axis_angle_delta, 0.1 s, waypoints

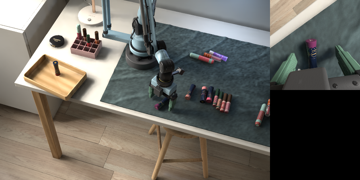R 227 154 22, 4 -2 -100, -39 -92 0, 94. Camera 1187 326 1327, -59 -18 -79, -31 95 1

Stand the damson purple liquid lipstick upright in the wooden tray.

position: -0.1 0.2 0.1; rotation: -0.24 -0.53 -0.82 8.9; gripper: 9.1
